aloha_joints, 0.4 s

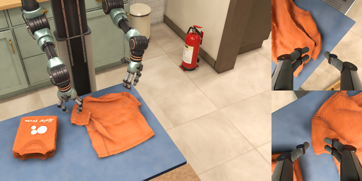R joints -5 -7 83 -1 -77 -68, 387 -171 49, 3 9 -100, 38 92 10, 40, tips 0 -29 146, 12 28 146, -12 28 146. L joints -8 -7 95 6 -80 -64, 393 151 93, 11 -21 -97, -46 85 -24, 40, tips 0 29 145, 12 -29 147, -12 -28 146. Torso joints 943. Base. Camera 1460 -354 1162, -65 32 -68, 44 90 1
[-0.148, -0.117, 1.649, 0.101, -1.388, -1.109, 0.32, 0.000, 0.029, 0.145, 0.012, -0.029, 0.147, -0.012, -0.028, 0.146, -0.081, -0.117, 1.456, -0.024, -1.342, -1.186, 0.32, 0.000, -0.029, 0.146, 0.012, 0.028, 0.146, -0.012, 0.028, 0.146, 0.943, 0.000, 0.000, 0.000]

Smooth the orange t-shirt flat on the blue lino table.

[-0.149, -0.117, 1.650, 0.101, -1.389, -1.109, 0.32, 0.000, 0.029, 0.145, 0.012, -0.028, 0.147, -0.012, -0.028, 0.146, -0.041, -0.131, 1.307, -0.082, -1.239, -1.162, 0.32, 0.000, -0.029, 0.146, 0.012, 0.028, 0.146, -0.012, 0.028, 0.146, 0.943, 0.000, 0.000, 0.000]
